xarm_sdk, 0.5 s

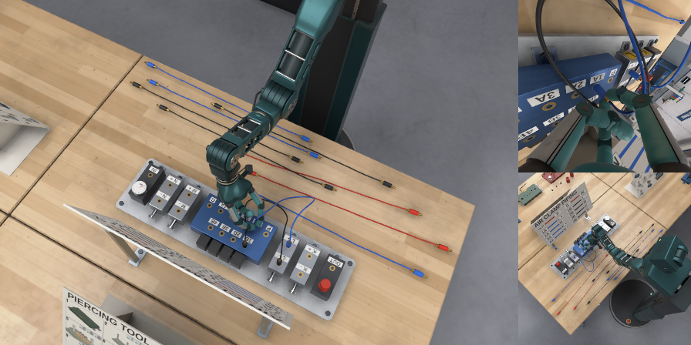R 604 62 82, 31 67 -67, 26 62 74, 16, tips 0 29 104, 10 6 152, -8 4 151. Base. Camera 975 245 1233, -40 -19 -90, -46 89 2
arm.set_servo_cartesian([604.3, 62.4, 82.3, 132.3, 0.7, 156.2])
arm.set_gripper_position(94)
arm.move_thumb(0.0, 29.0, 103.8)
arm.move_index(10.2, 5.9, 152.2)
arm.move_middle(-7.7, 4.4, 150.7)
base.move(0.0, 0.0, 0.0)

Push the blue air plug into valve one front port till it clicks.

arm.set_servo_cartesian([603.5, 63.1, 85.8, 133.0, 0.1, 156.1])
arm.set_gripper_position(9)
arm.move_thumb(0.0, 28.9, 103.9)
arm.move_index(-3.6, -2.0, 144.3)
arm.move_middle(6.5, -4.1, 141.7)
